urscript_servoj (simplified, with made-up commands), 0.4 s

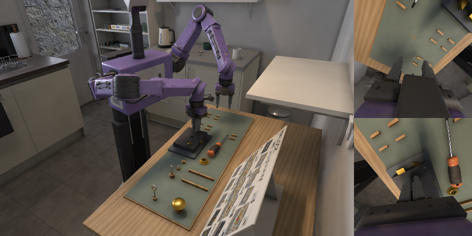R joints 109 15 72 104 -49 -87 -157, 404 26 78, 0 0 -100, 100 -6 0, 8. L joints 162 23 10 124 -20 -55 -13, 417 244 116, 0 0 -100, -83 -56 0, 52. Torso joints 734. Base. Camera 983 -720 679, -59 63 -50, 74 67 -3
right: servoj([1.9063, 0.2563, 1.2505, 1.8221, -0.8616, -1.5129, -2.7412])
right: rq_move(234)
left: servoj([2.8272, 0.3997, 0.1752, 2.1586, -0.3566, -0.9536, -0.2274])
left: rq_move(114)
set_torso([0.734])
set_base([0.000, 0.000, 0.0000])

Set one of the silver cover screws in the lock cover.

right: servoj([1.9008, 0.2574, 1.2437, 1.8202, -0.8706, -1.5063, -2.7461])
right: rq_move(255)
left: servoj([2.8244, 0.3994, 0.1766, 2.1546, -0.3549, -0.9560, -0.2277])
set_base([0.000, 0.000, -0.0001])
